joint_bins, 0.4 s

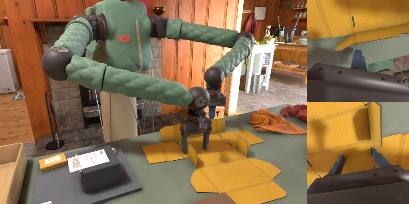R joints 77 27 -98 89 -102 75 -103, 807 -40 15, 1 0 -100, -22 -97 0, 80. L joints 79 45 -100 111 73 -74 33, 696 155 50, 5 -3 -100, -59 -81 -1, 0. Torso joints 683. Base. Camera 1364 -546 470, -82 47 -33, 50 87 -1

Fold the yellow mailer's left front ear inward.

128 128 128 128 128 128 128 187 123 134 129 128 115 135 180 1 128 128 128 128
